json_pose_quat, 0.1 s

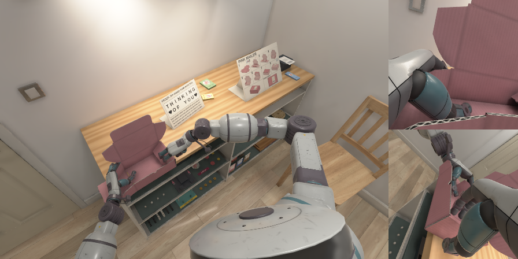R 716 -118 909, 33 17 -93, 12 97 22, 56, tips 22 23 153, 30 98 155, 6 101 155. L 808 111 870, 46 -72 -52, -86 -22 -46, 56, tips 39 -26 152, 29 -102 154, 6 -103 154. Base. Camera 137 139 1839, 54 -38 -75, -59 -81 -1
{"right": {"position": [0.716, -0.118, 0.909], "rotation": [0.162, 0.079, 0.979, 0.099], "gripper": 0.056, "thumb": [0.022, 0.023, 0.153], "index": [0.030, 0.098, 0.155], "middle": [0.006, 0.101, 0.155]}, "left": {"position": [0.808, 0.111, 0.870], "rotation": [0.107, 0.615, -0.616, 0.480], "gripper": 0.056, "thumb": [0.039, -0.026, 0.152], "index": [0.029, -0.102, 0.154], "middle": [0.006, -0.103, 0.154]}, "base": [0.000, 0.000, 0.000]}

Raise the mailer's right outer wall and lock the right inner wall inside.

{"right": {"position": [0.728, -0.114, 0.904], "rotation": [0.133, 0.016, 0.986, 0.098], "gripper": 0.049, "thumb": [0.022, 0.026, 0.152], "index": [0.030, 0.092, 0.154], "middle": [0.006, 0.098, 0.154]}, "left": {"position": [0.809, 0.111, 0.856], "rotation": [0.095, 0.613, -0.623, 0.476], "gripper": 0.071, "thumb": [0.021, -0.010, 0.153], "index": [0.029, -0.100, 0.154]}}
